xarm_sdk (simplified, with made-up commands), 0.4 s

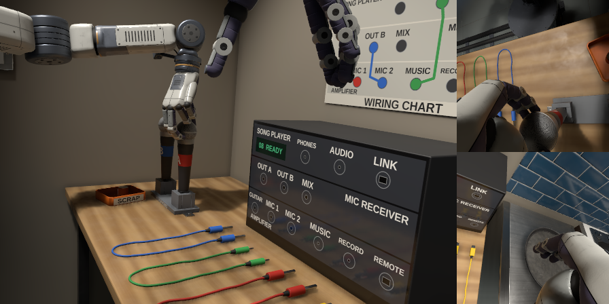R 643 -1 350, 0 0 -100, 100 0 0, 96, tips 15 -12 123, 21 106 124, 4 106 125, -13 107 122, -28 104 102. L 522 595 214, 31 35 -88, 47 75 46, 46, tips 15 -16 124, 24 -77 125, 6 -77 125, -10 -43 56, -22 -41 51. Camera 583 -385 334, 5 98 -17, 100 -4 6
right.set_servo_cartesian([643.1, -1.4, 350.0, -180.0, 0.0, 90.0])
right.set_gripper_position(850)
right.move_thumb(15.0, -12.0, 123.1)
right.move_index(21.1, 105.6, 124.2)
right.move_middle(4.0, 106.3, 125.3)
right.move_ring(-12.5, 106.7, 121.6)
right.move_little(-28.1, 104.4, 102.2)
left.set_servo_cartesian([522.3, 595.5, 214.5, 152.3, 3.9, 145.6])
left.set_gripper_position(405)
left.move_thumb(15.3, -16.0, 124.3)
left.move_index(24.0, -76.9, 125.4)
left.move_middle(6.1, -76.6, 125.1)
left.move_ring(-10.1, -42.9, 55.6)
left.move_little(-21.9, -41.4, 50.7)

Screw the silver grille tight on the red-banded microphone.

right.set_servo_cartesian([643.1, -1.5, 349.9, -180.0, 0.0, 90.0])
left.set_servo_cartesian([521.8, 596.0, 214.4, 152.5, 3.9, 130.4])
left.set_gripper_position(473)
left.move_thumb(15.2, -11.1, 124.4)
left.move_index(23.9, -81.9, 125.3)
left.move_middle(5.9, -81.6, 125.4)
left.move_ring(-10.6, -42.3, 56.1)
left.move_little(-21.5, -41.4, 50.8)
